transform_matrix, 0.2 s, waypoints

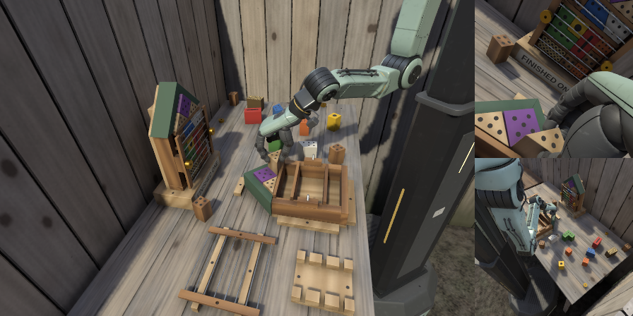R 92 474 122, 0 0 -100, 64 77 0, 24, tips 20 34 148, 31 77 149, 8 77 149, -14 52 67. Base. Camera -517 806 637, 76 -26 -59, -39 -92 -10
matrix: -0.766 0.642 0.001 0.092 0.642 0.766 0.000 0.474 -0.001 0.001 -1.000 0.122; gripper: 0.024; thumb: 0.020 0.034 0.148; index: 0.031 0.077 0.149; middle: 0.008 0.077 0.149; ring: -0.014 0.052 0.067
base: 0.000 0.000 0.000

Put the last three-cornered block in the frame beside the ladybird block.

matrix: -0.772 0.636 0.001 0.092 0.636 0.772 -0.001 0.474 -0.001 0.000 -1.000 0.114; gripper: 0.009; thumb: 0.022 0.055 0.141; index: 0.028 0.066 0.145; middle: 0.008 0.068 0.146
